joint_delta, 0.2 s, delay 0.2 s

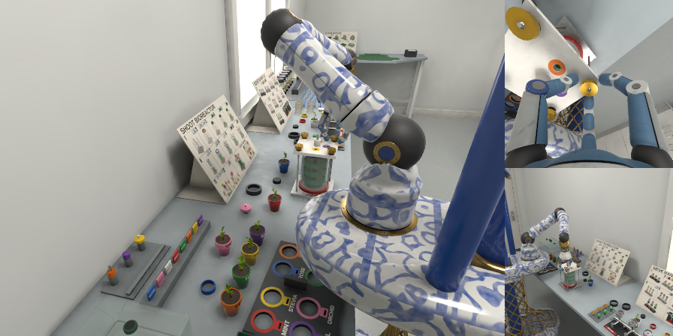R joints 8 54 -80 114 59 69 39, 244 -370 193, 1 0 -100, -88 -47 -1, 36, tips 0 -26 146, 22 13 146, -22 13 146. Torso joints 593. Base. Camera 60 607 602, 40 -78 -48, -89 -45 -2

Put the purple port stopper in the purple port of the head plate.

R480471465490460525506501t500501500i500500500m500500500 B500500500
